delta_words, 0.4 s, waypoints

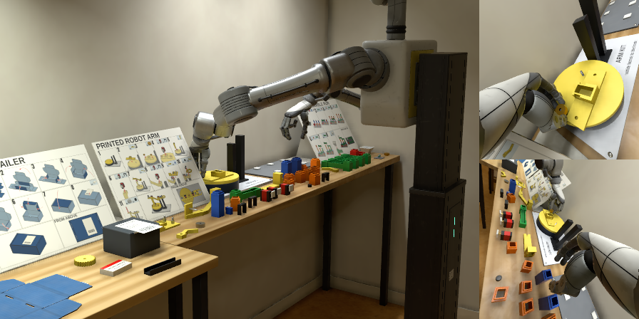R 228 413 2550, 0 100 0, -97 0 -22, 43, tips 14 21 134, 26 80 135, 7 80 135, -11 43 71. L -145 516 2324, 0 100 -1, 32 0 -95, 20, tips 16 -34 133, 25 -71 136, 7 -71 135, -11 -44 70. Base. Camera 604, 0 20 98, 100 0 0

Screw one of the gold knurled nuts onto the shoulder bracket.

R near 1 open 1t500500500i500500500m500501500r500500500 L right 1 ccw 43 close 16t500487496i499509498m500506498r500500495 B500500500
